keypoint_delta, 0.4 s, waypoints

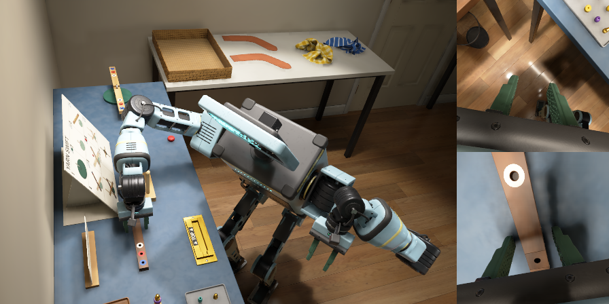R -192 1133 862, 1 100 1, -95 1 -31, 56. L 374 954 652, -20 94 -28, -80 0 61, 44. Base. Camera 1147, 8 65 75, 99 -12 0

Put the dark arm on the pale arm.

R500500501462501486538500511 L500500500 B500500500
